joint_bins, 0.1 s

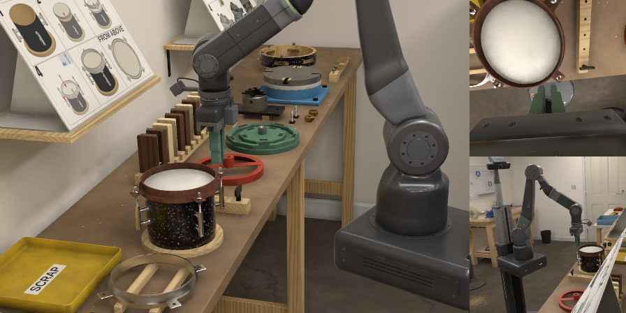R joints -33 26 100 0 55 13, 434 168 1026, 0 -1 -100, 35 -94 1, 10. Torso joints 509. Base. Camera -594 1350 1618, 60 -72 -36, -78 -63 -3

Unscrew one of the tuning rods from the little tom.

124 128 127 130 129 145 23 128 128 128 128
